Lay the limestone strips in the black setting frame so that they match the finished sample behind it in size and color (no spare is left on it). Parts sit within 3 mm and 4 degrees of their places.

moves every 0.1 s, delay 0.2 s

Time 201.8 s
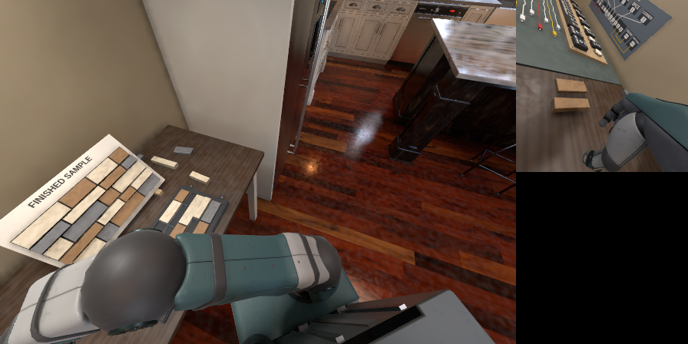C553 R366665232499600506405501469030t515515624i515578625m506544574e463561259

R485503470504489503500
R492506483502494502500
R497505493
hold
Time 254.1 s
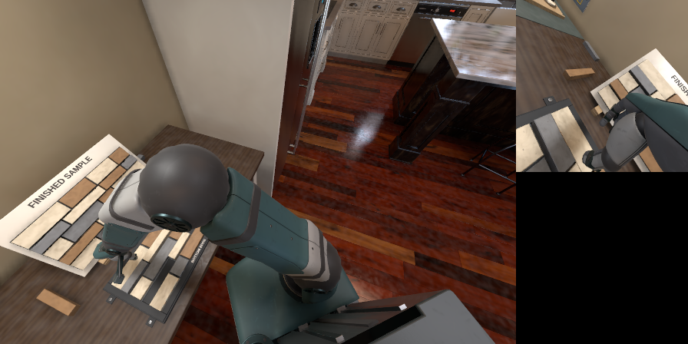C553 R386664288500600507400500503031t515515624i515579625m506544574e474547281

R456500468508483502500
R454501470509483503500
R451501472509483504500
R450500474510483505500
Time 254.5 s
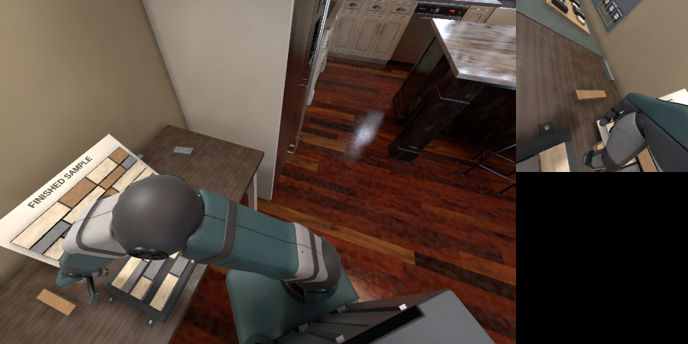C553 R368664275496598518403501477031t515515624i515579625m506544574e465555276

R452500475509484505500
R456501478509486505500
R469505484506490505500
R482507491503495504500
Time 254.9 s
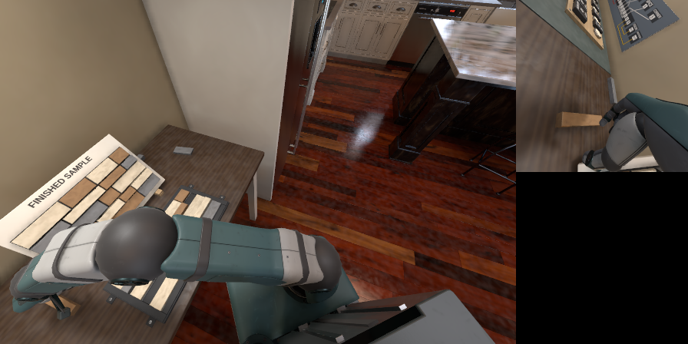C553 R347664265486594530411501454031t515515624i515579625m506544574e455569270

R492505496501498502500
hold
hold
R501500500500500501500
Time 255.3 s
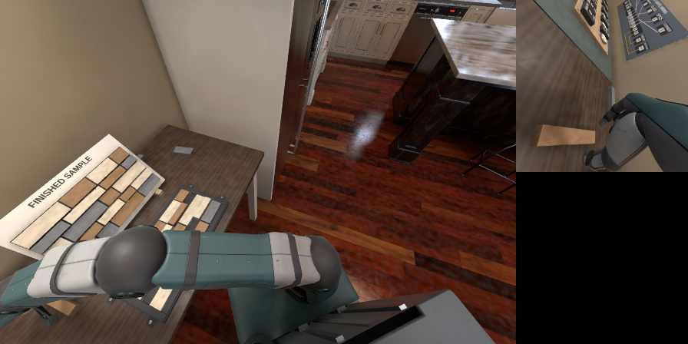C553 R338666260479592534416500446031t515515624i515579625m506544575e450578268

hold
hold
R500511500
R500522500501499500500
